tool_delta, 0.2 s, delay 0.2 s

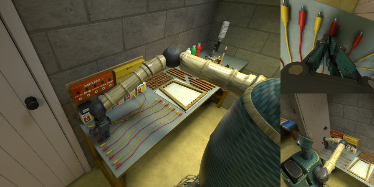R -206 740 507, 1 100 1, -66 0 75, 5. Camera 762, 0 63 78, 100 -1 0

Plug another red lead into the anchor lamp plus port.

R488508435501500543495
